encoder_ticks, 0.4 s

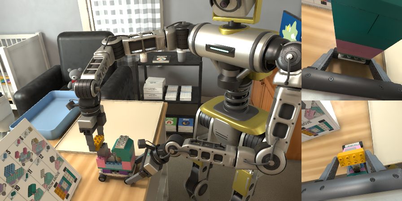R joints 84 37 -95 80 -93 81 94, 517 -200 152, 0 0 -100, -77 -64 0, 71. L joints 22 9 -60 88 13 -43 14, 437 -107 22, 51 -57 -64, -75 -66 0, 89. Torso joints 480. Base. Camera 787 502 686, -53 -71 -47, -78 62 -6
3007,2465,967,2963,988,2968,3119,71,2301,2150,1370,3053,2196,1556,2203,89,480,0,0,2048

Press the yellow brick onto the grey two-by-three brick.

3017,2468,972,2967,994,2980,3122,76,2304,2150,1369,3047,2200,1557,2201,70,480,0,0,2048
